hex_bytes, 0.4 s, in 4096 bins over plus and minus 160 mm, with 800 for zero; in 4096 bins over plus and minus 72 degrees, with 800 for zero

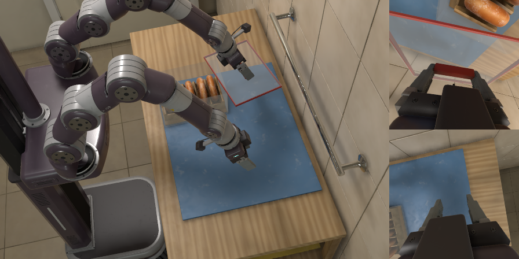R 64 1202 711, 41 91 7, 19 0 -98, 60. L 72 1220 1082, 39 90 17, -41 1 91, 89. Base. Camera 1392, -6 83 56, 100 8 0

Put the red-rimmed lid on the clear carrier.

8008008008008008005D79A78AF73973E80766227D800800800
